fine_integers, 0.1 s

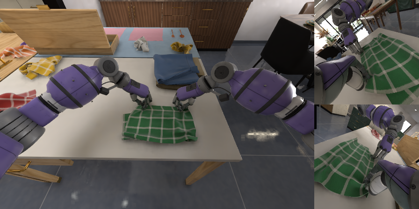R 518 -115 815, 0 1 -100, 14 99 1, 0, tips 12 50 119, 19 56 125, 3 58 125, -12 52 122. L 536 71 815, 0 0 -100, -3 100 0, 0, tips 10 -52 118, 20 -58 125, 4 -60 125, -12 -54 122. Base. Head 0 50. Camera 180 0 1247, 64 0 -77, 0 -100 0
51801,-11519,81471,2162,31305,128,0,1222,4971,11933,1913,5561,12459,311,5847,12476,-1221,5170,12195,53565,7052,81490,-420,31407,-46,0,1032,-5209,11817,2049,-5798,12489,419,-6000,12506,-1228,-5440,12175,0,0,0,-15,8721

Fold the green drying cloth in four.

51856,-11738,81256,2205,31322,36,0,1933,7080,10714,1989,3569,11530,444,4809,12008,-1221,5217,12192,53563,7263,81390,-475,31422,57,0,1889,-7053,10784,1994,-3766,11568,457,-4963,12061,-1229,-5418,12174,-2,21,0,4,8694
